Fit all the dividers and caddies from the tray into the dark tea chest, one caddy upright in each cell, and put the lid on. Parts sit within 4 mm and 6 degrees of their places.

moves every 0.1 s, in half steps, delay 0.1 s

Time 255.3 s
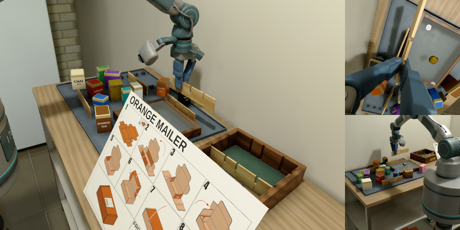C531 R516611484500600501422500438003e438503446

R573498415
R571498415499498497500
R568500417
R564502422
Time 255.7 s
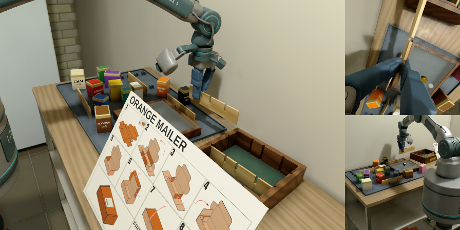C531 R531611466500600501423500436003e446511437

R554506436
R543512448
R524516467
R511518483
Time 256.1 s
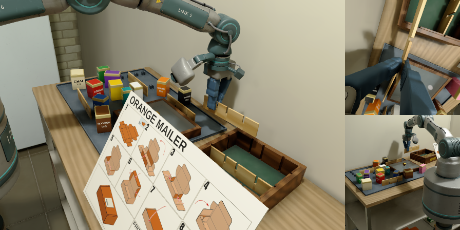C531 R542614452500600501423500436003e453525429

R502510494
hold
hold
hold
hold
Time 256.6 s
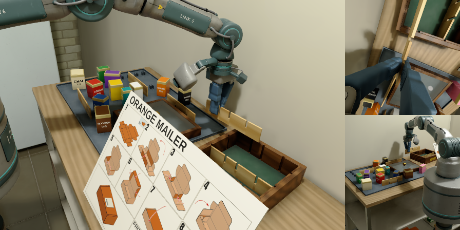C531 R543615452501600500423501436003e453526429

hold
R492498503
hold
hold
R496496500
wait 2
